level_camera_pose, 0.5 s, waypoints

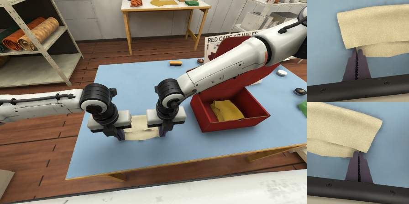R 39 474 198, -2 100 0, 99 2 14, 2. L -138 474 181, 2 100 0, 99 -2 13, 3. Base. Head -6 52. Camera 488, 0 78 62, 100 0 0
R510618299498600500599502514002 L465618295502600500599498513003 B500500500 E500500

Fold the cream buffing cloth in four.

R510606298500600500599500514000 L466606293501600500599499514006
